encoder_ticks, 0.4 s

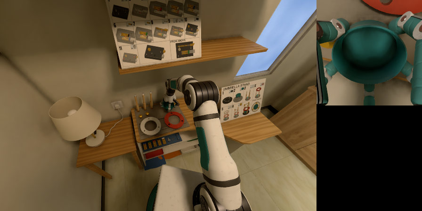R joints -22 52 75 -1 47 -61, 688 248 64, 10 2 -100, 12 99 4, 88, tips 0 -53 146, 49 -16 146, 31 42 146, -30 42 146, -50 -16 146. Torso joints 674. Camera 20 205 817, 64 13 -75, 20 -98 0
1801,2636,2907,2038,2583,1358,88,0,-53,146,49,-16,146,31,42,146,-30,42,146,-50,-16,146,674

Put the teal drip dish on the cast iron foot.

1863,2433,3240,2011,2286,1409,73,0,-39,144,31,-9,142,18,24,142,-18,25,142,-30,-10,142,674
